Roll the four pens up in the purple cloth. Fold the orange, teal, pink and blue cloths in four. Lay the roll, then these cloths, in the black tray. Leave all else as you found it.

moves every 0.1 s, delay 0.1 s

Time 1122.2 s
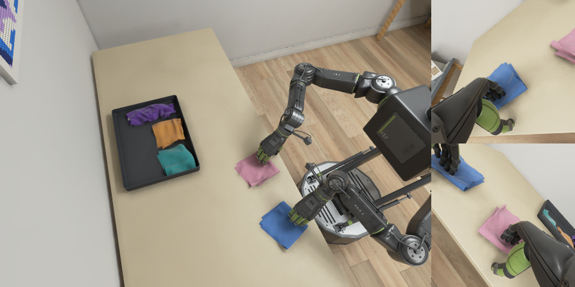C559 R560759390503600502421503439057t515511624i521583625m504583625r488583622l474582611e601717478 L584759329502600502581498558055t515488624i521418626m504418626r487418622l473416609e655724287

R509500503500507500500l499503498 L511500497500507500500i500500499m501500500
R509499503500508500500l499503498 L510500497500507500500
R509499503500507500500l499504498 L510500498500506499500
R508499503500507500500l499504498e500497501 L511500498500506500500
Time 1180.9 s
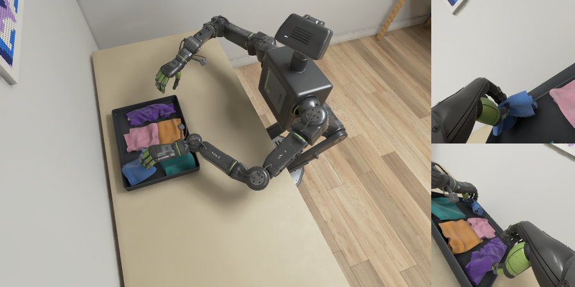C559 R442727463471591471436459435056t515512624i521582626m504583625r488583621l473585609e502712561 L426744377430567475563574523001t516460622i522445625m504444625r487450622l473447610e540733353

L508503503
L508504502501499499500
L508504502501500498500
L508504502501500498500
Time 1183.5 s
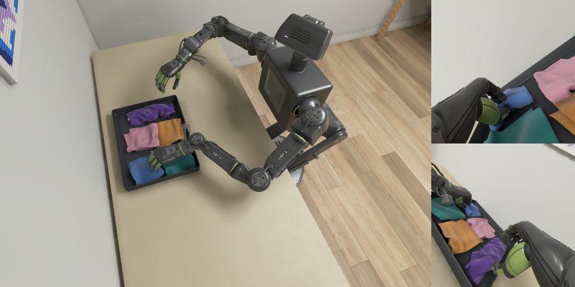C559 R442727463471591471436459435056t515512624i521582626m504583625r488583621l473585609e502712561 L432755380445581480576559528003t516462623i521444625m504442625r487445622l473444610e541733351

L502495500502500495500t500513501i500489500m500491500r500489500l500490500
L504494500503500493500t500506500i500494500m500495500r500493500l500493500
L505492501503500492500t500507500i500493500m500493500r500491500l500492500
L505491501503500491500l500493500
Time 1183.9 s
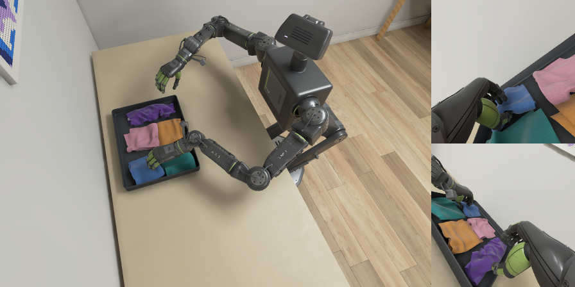C559 R442727463471591471436459435056t515512624i521582626m504583625r488583621l473585609e502712561 L433753381452586483581551529024t515473624i521434625m504434625r487434622l473434610e540731351

L504491501504500491500t500506500i500494500m500494500r500493500l500492500
L503490501504500491500t500505500i500495500m500496500l500494500
L501490500503501491500t500506500i500495500m500495500r500495500l500494499
L498489499503501492500t500505500i500495500m500495500r500495500l500495499
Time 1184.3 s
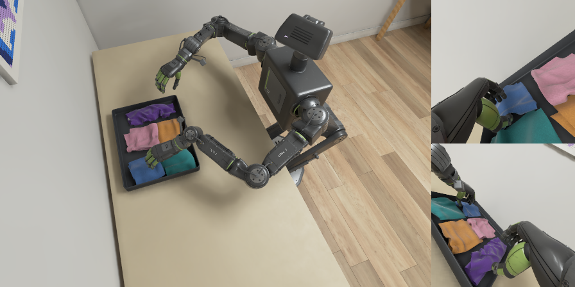C559 R442727463471591471436459435056t515512624i521582626m504583625r488583621l473585609e502712561 L435750381464592487587538531037t515479624i521427625m504427625r487426622l473425610e537726352

L497490498503501493500t500504500m500496500l500495500
L496491498503501494500t500505500i500495500m500495500r500495500l500495500e493487504
L495492497502501494500m500497500r500497500
L494492497502502494500t500505500i500495500m500495500r500495500l500496500
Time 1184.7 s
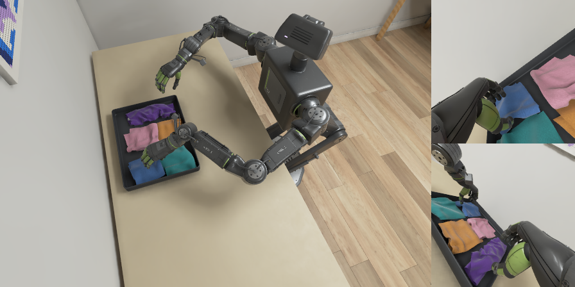C559 R442727463471591471436459435056t515512624i521582626m504583625r488583621l473585609e502712561 L433746381474596491591527531048t515485624i521422625m504421625r487421622l473418609e534721353

L494493497502502495500t500504500
L493494497502502495500t500505500i500495500m500495500r500495500l500496500
L493495497502503494500t500505500i500495500m500495500r500495500l500496500
L493497498502503494500t500505500i500495500m500495500r500495500l500496500
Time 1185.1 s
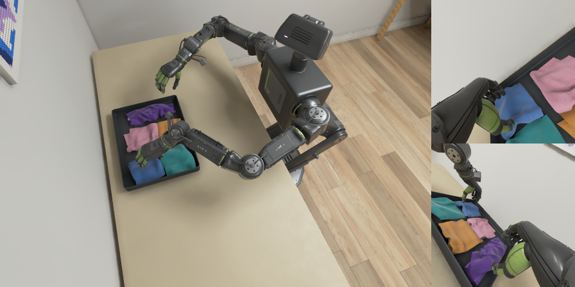C559 R442727463471591471436459435056t515512624i521582626m504583625r488583621l473585609e502712561 L430744380483598494594518529058t515490624i521416625m504416625r487416622l473414609e531716357

L494499498502502494500t500506500i500495500m500494500r500495500
L494499498502502495500t500505500i500495500r500495500l500496499
L494499497502502495500t500507500i500493500m500494500r500493500l500494498
L494498498501502496500i500495500r500495500
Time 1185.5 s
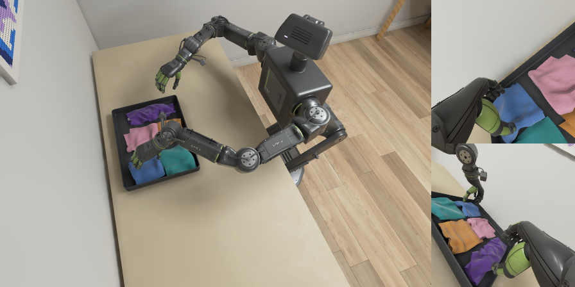C559 R442727463471591471436459435056t515512624i521582626m504583625r488583621l473585609e502712561 L427744379492600498596508526071t515496624i521410625m504410625r487409622l473409609e527713362

L496498498501501497500t500506500i500495500m500495500r500495500l500495498
L498499498501501498500
hold
Lm500499500
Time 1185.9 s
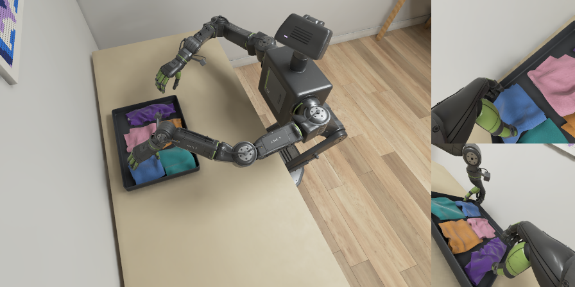C559 R442727463471591471436459435056t515512624i521582626m504583625r488583621l473585609e502712561 L425744379497600500597503524083t514503624i521404625m504405625r487404622l473403606e524710366

hold
hold
L500501499
L500504498500500499500
L500508497500500498500
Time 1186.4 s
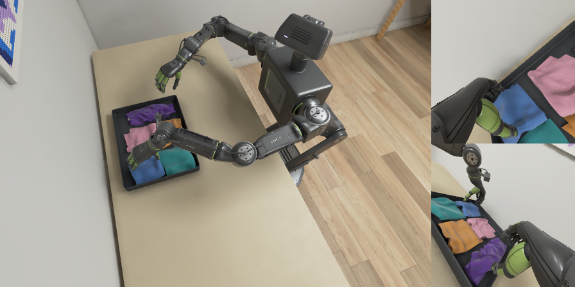C559 R442727463471591471436459435056t515512624i521582626m504583625r488583621l473585609e502712561 L425744379497600499597504524084t514503624i521404625m504404625r487403622l473403606e524710367

L500510496
L500511496501500499500
L500511497501500499500
L500510498500500499500
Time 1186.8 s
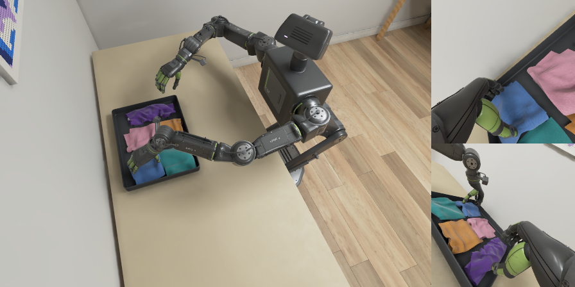C559 R442727463471591471436459435056t515512624i521582626m504583625r488583621l473585609e502712561 L424749377499600500597501524084t514503624i521404625m504404625r487403622l473403606e523712368

L501509499
L501509499
L501509499
L501508500
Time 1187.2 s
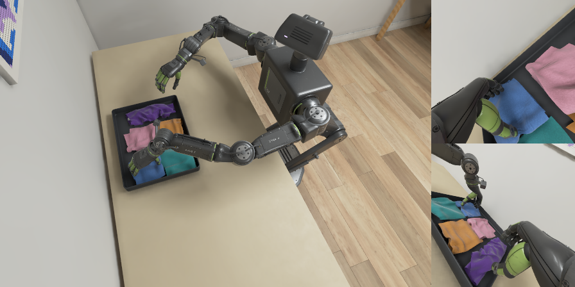C559 R442727463471591471436459435056t515512624i521582626m504583625r488583621l473585609e502712561 L424754377500600500597500524084t514503624i521404625m504404625r487403622l473403606e523714369

L502507500
L502506500
L501505499
L501504499
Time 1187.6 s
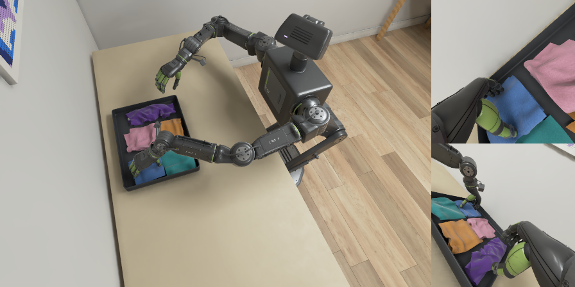C559 R442727463471591471436459435056t515512624i521582626m504583625r488583621l473585609e502712561 L424757377500600500597500524085t515504624i521403625m504404625r487403622l473403606e523716369

L502505500
L502506500t501498500
hold
L501504499t501498500
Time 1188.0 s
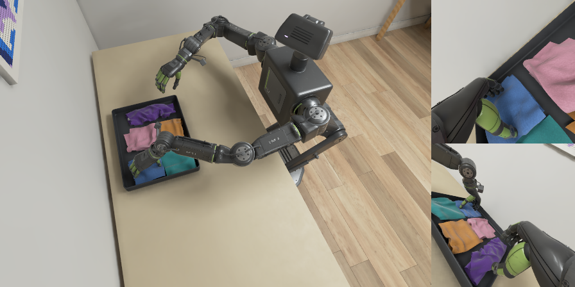C559 R442727463471591471436459435056t515512624i521582626m504583625r488583621l473585609e502712561 L424758377499600500597501524085t515504624i521403625m504404625r487403622l473403606e523716370

hold
Lt501497501m500499501
hold
L502503499
L502500499
L502497499i499501501
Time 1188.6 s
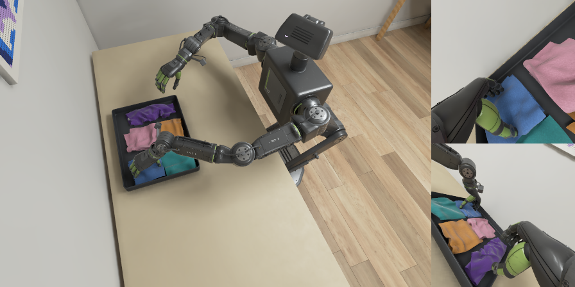C559 R442727463471591471436459435056t515512624i521582626m504583625r488583621l473585609e501713561 L424758377499600499597501524084t515503625i521404625m504404625r487403622l473403606e523716369

L502491499t500497500
L502485499t500498500m499499500
L501482500t499500500i500499500r500503500l500503501
L501482500t500502500i501500500m500501500r500500499l499500500
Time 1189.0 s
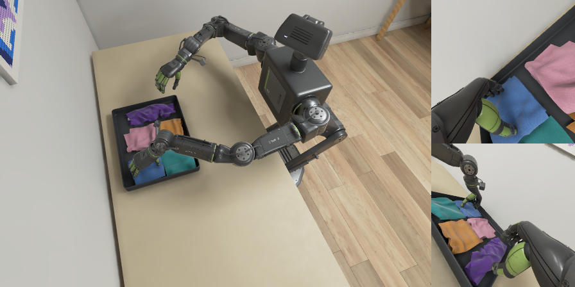C559 R442727463471591471436459435056t515512624i521582626m504583625r488583621l473585609e502713561 L424754377500600500597500524082t515500625i520404626m504403626r487403622l473403606e523715369

L503481500r500499500l500499500e500488498
L506480499500500501500
L512479498500501503500
L519479498499503505500
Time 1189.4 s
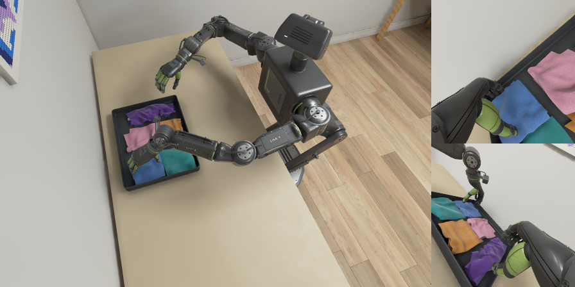C559 R442727463471591471436459435056t515512624i521582626m504583625r488583621l473585609e502712561 L425746377499600500597501524083t515502625i521404626m504404626r487403622l473404606e524711367

L524480498499504506500
L526483499499504506500
L527485498499504505500
L527485498499504505500
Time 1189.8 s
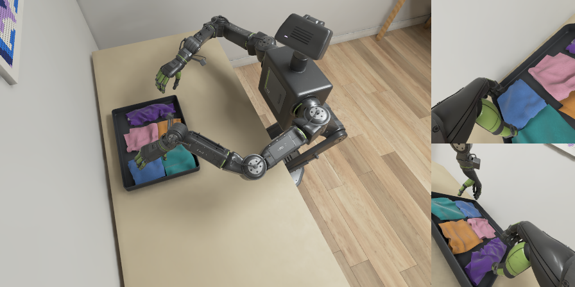C559 R442727463471591471436459435056t515512624i521582626m504583625r488583621l473585609e502712561 L435739376490599498598511518083t515502625i521404626m504404626r487403622l473404607e532712354

L527486498499504506500
L528487497499504506500
L528488496500504505500e524501479
L528489496500505504500e525500480
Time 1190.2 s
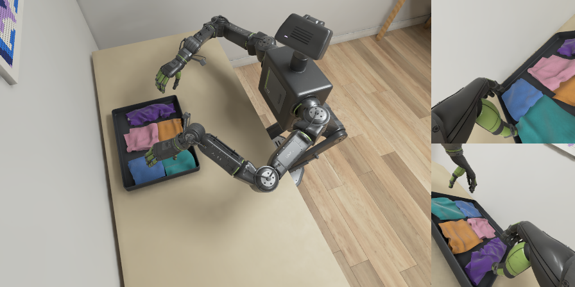C559 R442727463471591471436459435056t515512624i521582626m504583625r488583621l473585609e502712561 L446733375480598497597520512083t515502625i521404626m504404626r487403622l473404607e542715344

L528490496500505504500e526500481
L528490495500505504500
L528490495500506504500
L528490494500506504500
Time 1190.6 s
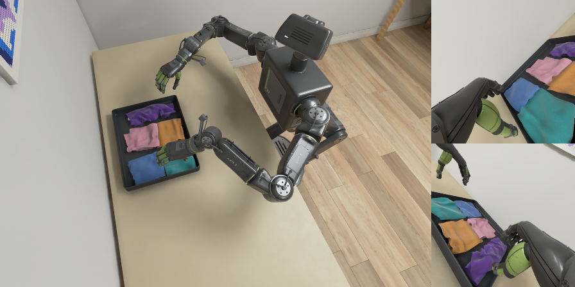C559 R442727463471591471436459435056t515512624i521582626m504583625r488583621l473585609e502713561 L458729373474597499596526504083t515502625i521404626m504404626r487403622l473404607e553715335

L528491493500505504500
L528492493500506503500
L528494493500506503500
L528495493500506503500
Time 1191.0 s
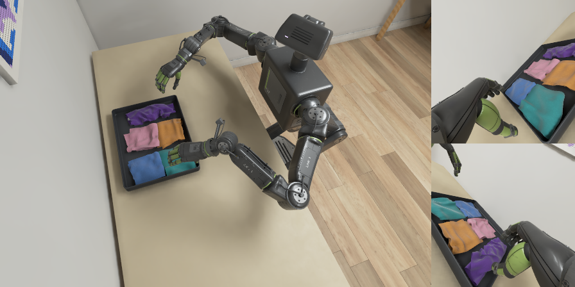C559 R442727463471591471436459435056t515512624i521582626m504583625r488583621l473585609e502713561 L470726370469595501595532496083t515502625i521404626m504404626r487403622l473404607e566715329

L523496494500505502500
L516497496500503501500
L509498498
L503498499500501500500
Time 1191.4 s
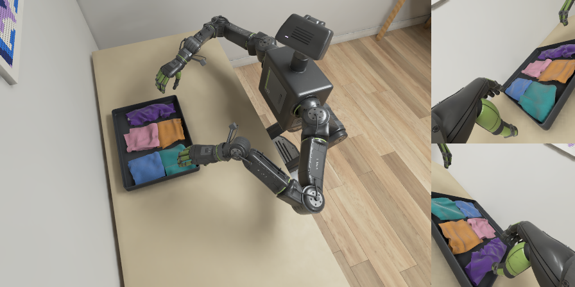C559 R442727462471591471436459435056t515512624i521582626m504583625r488583621l473585609e501713561 L479724368466594503593534490083t515502625i521404626m504404626r487403622l473404607e578714325

hold
hold
hold
hold
R505497502t500498500i500501500m500501500r500501500l500501500 L505498501
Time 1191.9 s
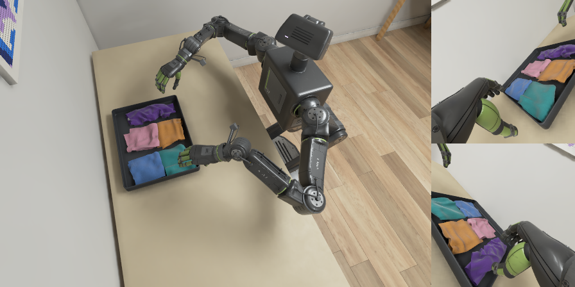C559 R442727462471591471436459435056t515512624i521582626m504583625r488583621l473585609e501713561 L478724368466594503593534490083t515502625i521404626m504404626r487403622l473404607e578714325

R509496504500500499500t500496500i500504500m500503500r500503500l500502500 L509497501500499500500
R514494506501501499500l500502500 L514495501
R517492506t500495500i500505500m500505500r500505500l500504500 L517493502500499500500
R518492507501502499500r500503500 L519493502501498500500
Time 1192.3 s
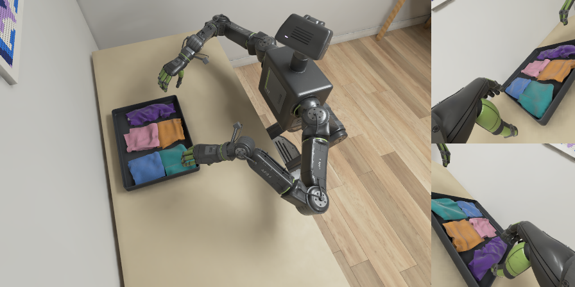C559 R447725465472592472435460435063t515508624i521586626m504586625r488587621l472589609e504711563 L484723368466594503594534491083t515502625i521404626m504404626r487403622l473404607e582713324

R518493507t500495500i500504500m500505500r500505500l500503499 L519493502
R518493508501501499500r500503500l500502499 L518494502500499500500
R518492507502501499500t500495500i500504500m500504500r500504500l500504499 L518493502500498500500
R518492507502502498500t500497500r500503500 L519493502500498500500
